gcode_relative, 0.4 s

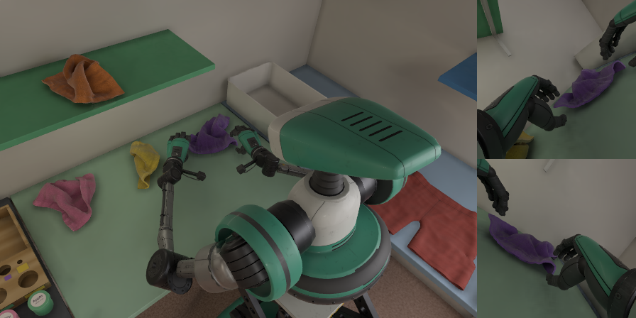R 560 -203 44, 69 -13 -72, 70 -15 70, 44, tips 15 18 124, 21 76 125, 4 77 125, -12 77 122, -28 79 109. L 642 -26 44, 48 -51 -71, -51 50 -70, 44, tips 15 -18 124, 21 -76 125, 4 -77 125, -13 -77 122, -28 -79 109. Base. Camera -160 515 1015, 48 -50 -72, -65 -76 9

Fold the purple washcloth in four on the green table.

T1 G91 G1 X21.3 Y-2.3 Z-7.0 A0.2 B-0.6 C-1.6 S43.2
T1 M100 (index) 0.0 -0.9 0.0
T1 M100 (middle) 0.0 -1.2 0.0
T2 G91 G1 X14.2 Y-13.1 Z-6.2 A0.0 B0.0 C0.0 S44.2
T2 M100 (index) 0.0 -1.1 0.0
T2 M100 (middle) 0.0 -1.2 0.0
T2 M100 (ring) 0.0 1.5 0.1
T2 M100 (little) 0.0 1.4 0.0
